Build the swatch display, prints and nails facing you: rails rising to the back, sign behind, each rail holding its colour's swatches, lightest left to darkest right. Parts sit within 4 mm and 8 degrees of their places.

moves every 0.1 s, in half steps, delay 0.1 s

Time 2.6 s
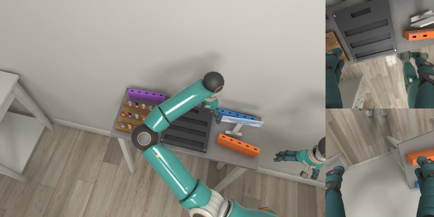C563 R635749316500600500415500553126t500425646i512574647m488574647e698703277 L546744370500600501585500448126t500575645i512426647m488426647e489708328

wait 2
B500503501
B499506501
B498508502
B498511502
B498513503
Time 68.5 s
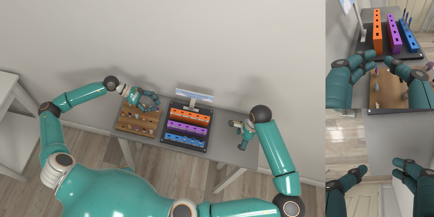C563 R588756346501600500524500597045t500469645i512530646m488531647e601709273 L495777396586547479471511405013t500516645i512485647m488485646e379759376

L468554514e479518483
L475550507
L485532504
hold
hold
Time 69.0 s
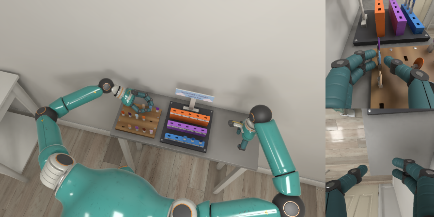C563 R588756346501600500524500597045t500469645i512530646m488531647e601710273 L488788399586547479471511405013t500516645i512485647m488485646e375764372

hold
hold
hold
hold
L502504499t500495500i500505500m500505500
L502506499
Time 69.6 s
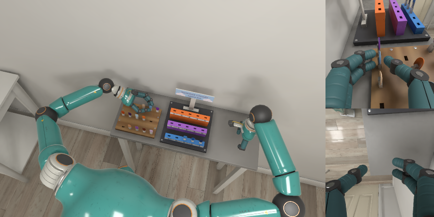C563 R588756346501600500524500597045t500469645i512530646m488531647e601709273 L488788399586548479471511405013t500516645i512485647m488485646e375764372

L500506500500498500500t500495500i500505500
Lt500495500i500505500m500505500
Lt500495500i500505500m500505500
L500496500t500499500i500501500m500501500
L500472497t500496498i500503498m500502498
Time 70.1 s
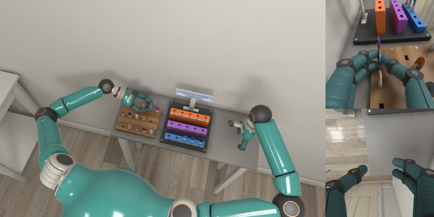C563 R588756346501600500524500597045t500469645i512530646m488531647e601709273 L488789399586548480472511405002t500510646i512491648m488491647e374765372

L504446492t500493496i500506497m500505497
L511446469t500491495i500507497m500507497
L522464443502502499500i500507497
L530482421
L535490408502502499500t500492497
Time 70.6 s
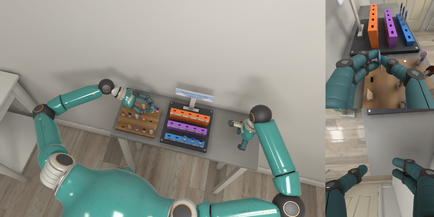C563 R588756346501600500524500597045t500469645i512530646m488531647e601709273 L492779391586547480471512405001t500509645i512491647m488491646e373760373

L540494401t500495498i500505498m500504499
L542496404500502497500
L552500417t500494498
L561502435
L570506456
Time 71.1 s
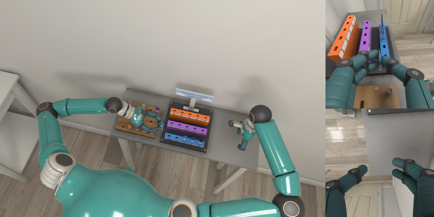C563 R588756346501600500524500597045t500469645i512530646m488531647e601710273 L504777366586546479470513406001t500509645i512491647m488491647e377759375

L572510469
L568510480
L556508487
L532506493
L510502497
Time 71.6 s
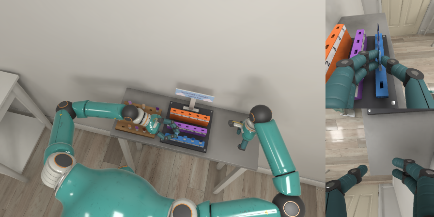C563 R588756346501600500524500597045t500469645i512530646m488531647e601709273 L521779360586546479470513406001t500509646i512491647m488491647e395765379

hold
hold
L498504501
L498508501500502503500
L498510501
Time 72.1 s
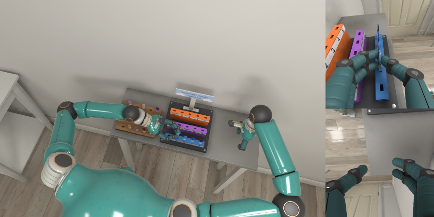C563 R588756346501600500524500597045t500469645i512530646m488531647e601709273 L521780360586546479470513406001t500509646i512491647m488491647e397765379

L498510501
Le497498500
L500504500
hold
hold
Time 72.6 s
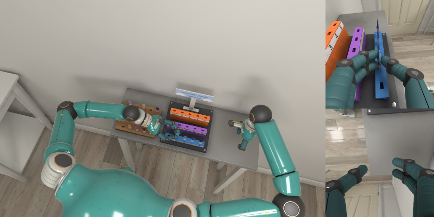C563 R588756346501600500524499597045t500469645i512530646m488531647e601709273 L521782360586547478469513406001t500509646i512491647m488491647e397765380

L500506500
L500512500t500496498i500504499
L500510500t500498499i500501499m500501499
L500504500t500501500i500499500m500499500
L500502500t500502500i500498500m500498500
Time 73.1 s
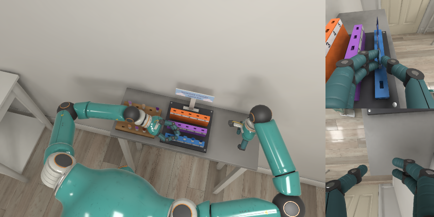C563 R588756346501600500524500597045t500469645i512530646m488531647e601709273 L521784360586547478469513406002t500510646i512490647m488491647e397766379

L496498501t500503500i500497500m500496500
L476482506t500504500i500496500m500495500
L455464514t500505500i500496500
L432460527
L421468538t500502500
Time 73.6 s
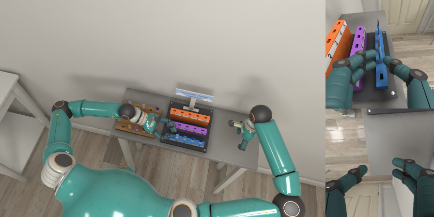C563 R588756346501600500524500597045t500469645i512530646m488531647e601709273 L514779362586547478469513406012t500515646i512486647m488486647e392763379

L417482549500498500500
L418494554
L418502558498500501500
L420506559498500501500
L422512555
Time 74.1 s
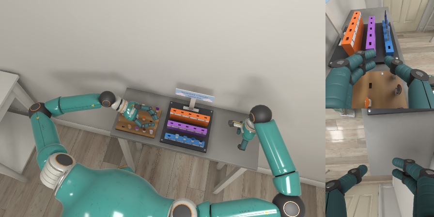C563 R588756346500600500524500597045t500469645i512530646m488531647e601709273 L492776376586547479470512405014t500516646i512485647m488485647e371756373

L425520547500498500500e450494465
L437530536
L448538525
L461544515
L470542510
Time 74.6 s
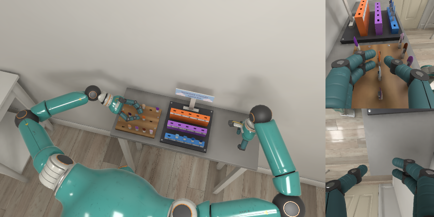C563 R588756346501600500524500597045t500469645i512530646m488531647e601709273 L475784386586548480471512405014t500516646i512485647m488485647e359756364

L484526505
hold
hold
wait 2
L500502500t500495500i500505500m500505500
L500506500497500500500t500494500i500506500
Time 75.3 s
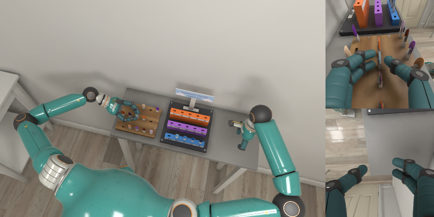C563 R588756346501600500524500597045t500469645i512530646m488531647e601709273 L472788387586548480471512405014t500516646i512485647m488485647e357759361

Lt500494500i500506500m500506500
Lt500494500i500506500m500506500
Lt500497500i500506500m500506500
L500494500t500497499i500503499m500502499
L502470499t500494496i500504497m500504497
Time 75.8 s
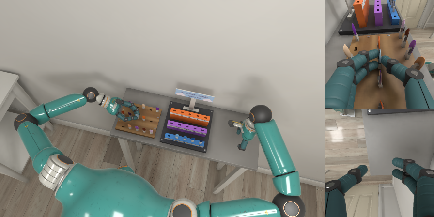C563 R588756346501600500524500597045t500469645i512530646m488531647e601709273 L472789387586547480471511405002t500510647i512491648m488491648e357759361

L502440499t500491495i500506496m500506496
L505418496t500490496i500507497
L514414489t500491496i500507497e502452516
L535440473
L555470460502502499500
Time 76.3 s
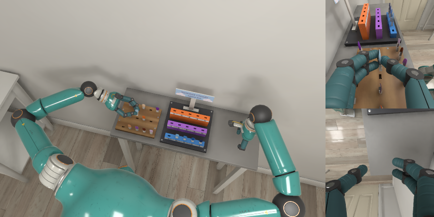C563 R588756346501600500524500597045t500469645i512530646m488531647e601709273 L473773386586547480471511405000t500509645i512491647m488492646e357751363

L571500451
L578518445
L582526442500500497500
L583528444
L581528448502502499500
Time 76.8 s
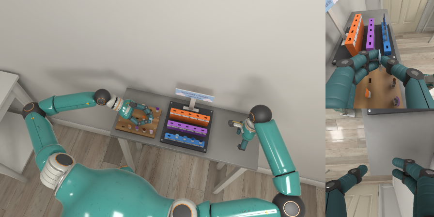C563 R588756346501600500524500597045t500469645i512530646m488531647e601709273 L492773373586547479470512405000t500509645i512491647m488491646e368753372

L577526456
L567524469
L553520480
L530512490
hold
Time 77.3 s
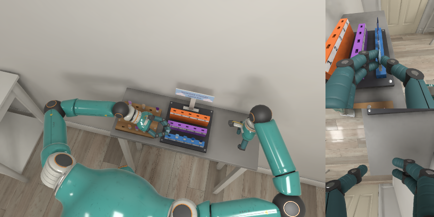C563 R588756346501600500524500597045t500469645i512530646m488531647e601709273 L511779362586546478469513406000t500509645i512491647m488491646e386761378

hold
hold
L498504501500498497500
L498508501501498494500
L498510501e492504496
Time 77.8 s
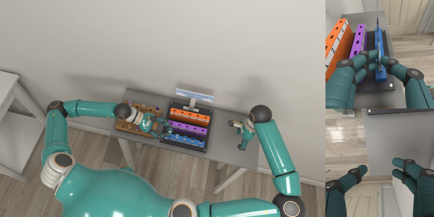C563 R588756346501600500524500597045t500469645i512530646m488531647e601709273 L512780362587545479470513406000t500509645i512491647m488491646e387762378

L498512501e497500500
hold
L500504500
hold
hold
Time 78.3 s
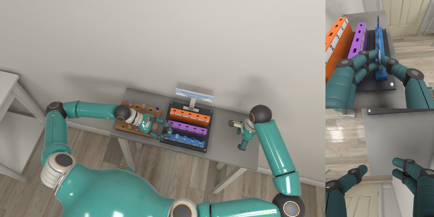C563 R588756346501600500524500597045t500469645i512530646m488531647e601709273 L512782362587544479471514405000t500509645i512491647m488491646e386763377

L500508500
L500514500t500494497i500506497m500505498
L500512500t500498499i500502499m500502499
Lt500501500i500499500m500499500
Lt500502500i500498500m500498500
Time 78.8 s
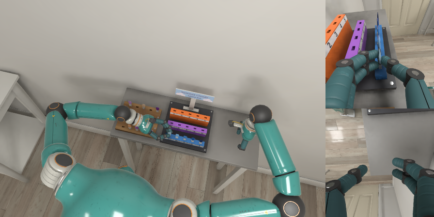C563 R588756346501600500524500597045t500469645i512530646m488531647e601709273 L512784362587544479471514405001t500510645i512491647m488491646e386764377

L496498501t500503500i500497500m500496500
L478482507t500504500i500496500m500495500
L455464514t500504500i500495500
L434460526t500503500i500497500
L420468537498500501500
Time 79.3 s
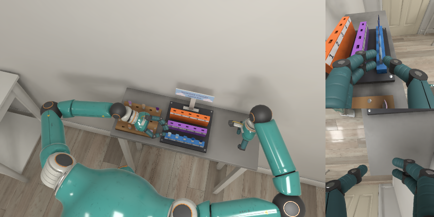C563 R588756346501600500524500597045t500469645i512530646m488531647e601709273 L505779364587544479471514405012t500515646i512486647m488486646e381760376

L417482549
L419494555500500503500
L418502558500500503500
L420504557500500503500
L423510554500500503500
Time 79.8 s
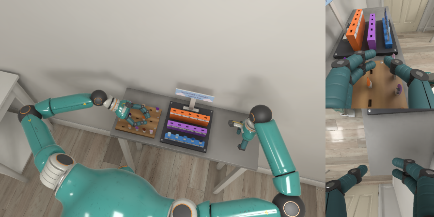C563 R588756346500600500524500597045t500469645i512530646m488531647e601709273 L483776378586546480471513405013t500516646i512485647m488485646e362753368

L427520549500500503500
L437532539e472498474
L450540526
L461542515
L471540508
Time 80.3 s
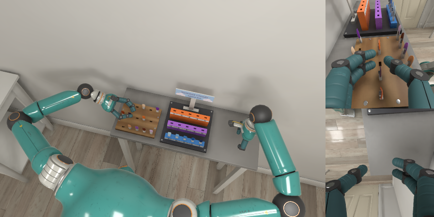C563 R588756346501600500524499597045t500469645i512530646m488531647e601709273 L466784389586547480471512405013t500516646i512485647m488485646e353753360

L484526502
L496510501
hold
hold
L501502502498500501500t500496500i500505500m500504500
L502504503t500495500m500505500
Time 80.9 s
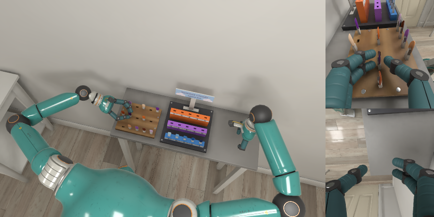C563 R588756346501600500524500597045t500469645i512530646m488531647e601709273 L463788389586547480471512405013t500516646i512485647m488485646e352755357

L501504502t500495500i500506500
L500502500t500495500i500506500m500505500
Lt500495500i500506500m500505500
L500494500t500500499i500501500m500505500
L500468500t500497498i500503498m500502499
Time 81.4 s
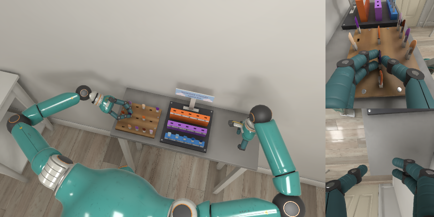C563 R588756346501600500524500597045t500469645i512530646m488531647e601709273 L463789389585548480471511405002t500510646i512491648m488491647e352755358

L504436499t500493497i500506497m500503498
L518420494t500489496i500507497m500505497
L539422488
L568448483i500507497m500506497
L591476478i500508497e553502550
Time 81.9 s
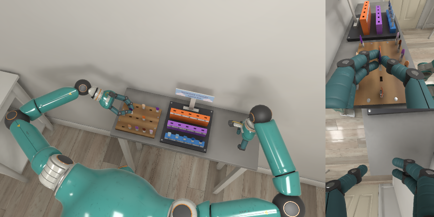C563 R588756346501600500524500597045t500469645i512530646m488531647e601709273 L467774388585548480471511405000t500509646i512492647m488491647e353749361

L602494475e566510553
L603498473e575514551
L604500475502500499500e581514549
L604502475e585512545
L604502475e589508540
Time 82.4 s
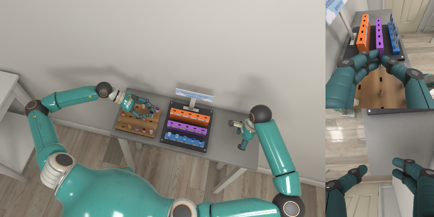C563 R588756346501600500524500597045t500469645i512530646m488531647e601709273 L493770382585547479470512405000t500509646i512492647m488491646e372751374

L603500473502500499500e592506535
L603502473e596506529
L604502475e600504524
L604500475502500499500e602502517
L603502473e600502509
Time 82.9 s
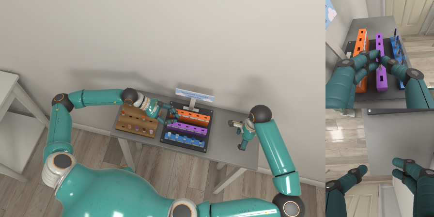C563 R588756346501600500524500597045t500469645i512530646m488531647e601709273 L522771374586547479470512405000t500509646i512492647m488491646e397753383

L600504476500500497500e598502503
L594508478
L578516480
L561514484
L532510493t500493497i500507497m500505498
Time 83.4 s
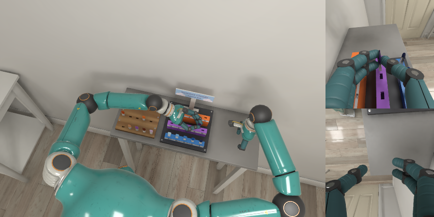C563 R588756346501600500524500597045t500469645i512530646m488531647e601710273 L548773368586546478469513406000t500509646i512492647m488491646e423754384

Lt500494497i500506497m500504498
L498500501
L500500500
Li500506498
L500504500
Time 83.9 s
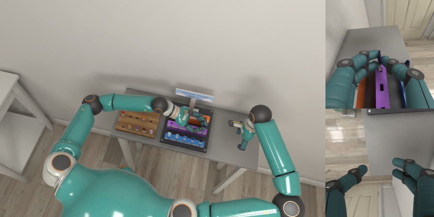C563 R588756346501600500524500597045t500469645i512530646m488531647e601709273 L552774367586546479470513406001t500509645i512492647m488491646e427755383

L498506501498498501500
L498510501
L500510500
L500508500
hold
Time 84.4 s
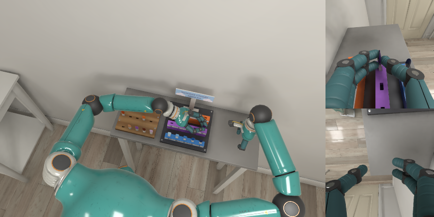C563 R588756346501600500524500597045t500469645i512530646m488531647e601709273 L552776367586546479470512405001t500509645i512492647m488491646e427756383

L500500500
hold
hold
L500506500
L500512500t500495498i500505498m500503499
L500512500t500498500i500502500m500501500
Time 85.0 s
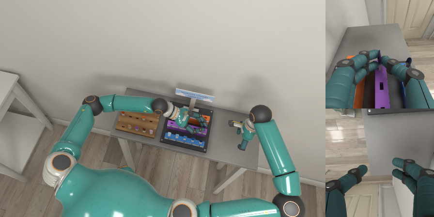C563 R588756346501600500524500597045t500469645i512530646m488531647e601709273 L552777367586546479470512405001t500509645i512492647m488491646e427756383

Lt500501500i500499500m500499500
L500502500t500502500i500498500m500498500
L496500501t500503499i500497499m500497499
L473488508t500504500i500496500m500495500
L445476517t500504500i500494500m500496500
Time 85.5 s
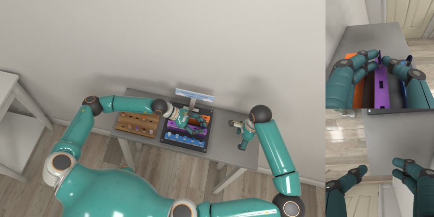C563 R588756346501600500524500597045t500469645i512530646m488531647e601709273 L551778367586546479470512405006t500512645i512489647m488489646e426757383

L423474531i500496500
L413478542
L413482552t500501500
L414488556498500501500
L414490559
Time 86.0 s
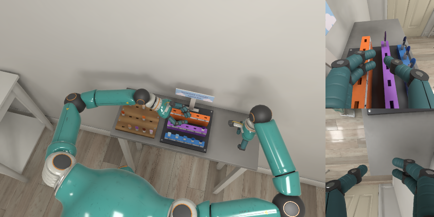C563 R588756346501600500524500597045t500469645i512530646m488531647e601709273 L530772378586546480471512405014t500516646i512485647m488485646e407754384

L414492559
L416498558501500502500
L418504554
L432520543
L446538532
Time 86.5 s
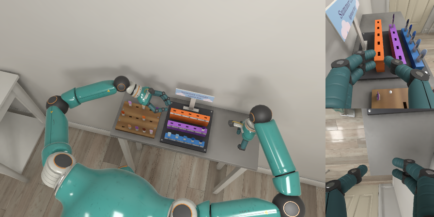C563 R588756346501600500524500597045t500469645i512530646m488531647e601709273 L507772393586547480471512405014t500516646i512485647m488485646e388755381

L461554518e472520484
L470560510
L478558507
L481550505
L488530501
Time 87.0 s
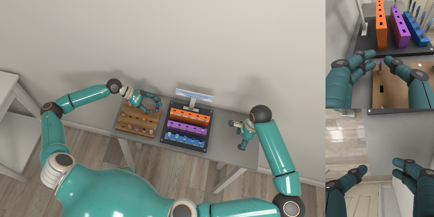C563 R588756346501600500524500597045t500469645i512530646m488531647e601709273 L498786397586547480471512405014t500516646i512485647m488485646e381761376

hold
hold
hold
L503502500498502501500t500495500i500506500m500504501
L503504500
L503504500t500495500i500506500m500505500
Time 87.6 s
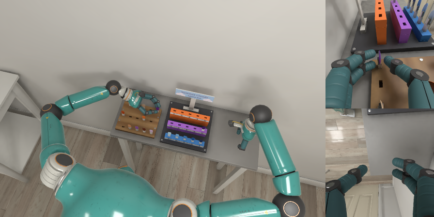C563 R588756346501600500524500597045t500469645i512530646m488531647e601709273 L497788397586548480471512405012t500515646i512486647m488486647e380763375

L500502500t500495500i500506500m500506500
Lt500495500i500506500m500506500
L500494500t500499499i500502499m500501499
L502468499t500496498i500504498m500503498
L504440495t500492496i500506497m500505497
